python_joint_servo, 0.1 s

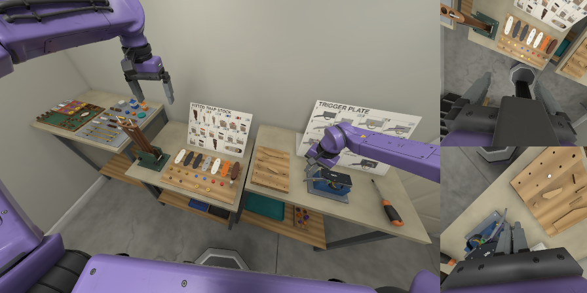R joints 128 58 35 103 84 78 -129, 494 -345 980, 0 1 -100, 66 75 1, 8. L joints 151 25 28 76 0 -105 52, 545 262 1257, 0 0 -100, 0 -100 0, 94. Torso joints 819. Base. Camera 127 7 1530, 64 6 -77, 9 -100 0
right.servo_j([2.237, 1.018, 0.608, 1.793, 1.461, 1.353, -2.254])
right.gripper.move(0.008)
left.servo_j([2.642, 0.431, 0.494, 1.330, -0.002, -1.839, 0.906])
left.gripper.move(0.094)
torso.move(0.819)
base.move(0.000, 0.000, 0.000)

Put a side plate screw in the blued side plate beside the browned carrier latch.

right.servo_j([2.326, 1.121, 0.527, 1.701, 1.434, 1.429, -2.484])
right.gripper.move(0.000)
